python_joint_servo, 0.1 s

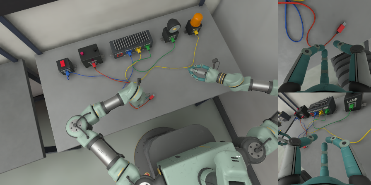R joints 91 77 -119 127 7 -13 -130, 491 -240 140, 68 59 -44, 1 -60 -80, 20, tips 0 -31 147, 10 6 146, -10 5 146. L joints 81 35 -88 116 -127 99 -39, 436 101 81, 0 -15 -99, 2 -99 15, 19, tips 0 35 146, 8 -4 147, -7 -5 147. Torso joints 404. Base. Camera 227 194 1129, 23 -10 -97, -33 -94 2
right.servo_j([1.594, 1.349, -2.074, 2.212, 0.118, -0.233, -2.265])
right.gripper.move(0.020)
right.move_thumb(0.000, -0.031, 0.147)
right.move_index(0.010, 0.006, 0.146)
right.move_middle(-0.010, 0.005, 0.146)
left.servo_j([1.417, 0.609, -1.537, 2.018, -2.220, 1.720, -0.676])
left.gripper.move(0.019)
left.move_thumb(0.000, 0.035, 0.146)
left.move_index(0.008, -0.004, 0.147)
left.move_middle(-0.007, -0.005, 0.147)
torso.move(0.404)
base.move(0.000, 0.000, 0.000)

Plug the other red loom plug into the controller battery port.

right.servo_j([1.599, 1.323, -2.077, 2.209, 0.133, -0.255, -2.258])
right.move_middle(-0.010, 0.006, 0.146)
left.servo_j([1.411, 0.623, -1.537, 2.002, -2.211, 1.709, -0.701])
left.gripper.move(0.018)
left.move_index(0.007, -0.004, 0.147)
left.move_middle(-0.007, -0.004, 0.147)
base.move(-0.015, -0.030, 0.004)
